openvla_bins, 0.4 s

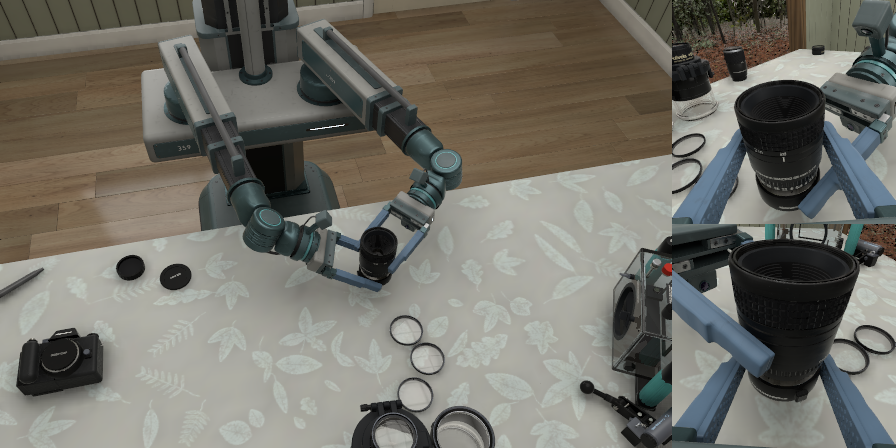R 79 91 1182, 90 34 28, -9 78 -62, 66. L 78 61 1143, -62 72 -32, -77 -50 39, 69. Camera 1038, 1 -63 -77

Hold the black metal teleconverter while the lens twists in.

128 128 128 128 128 128 179 127 132 133 133 132 125 187
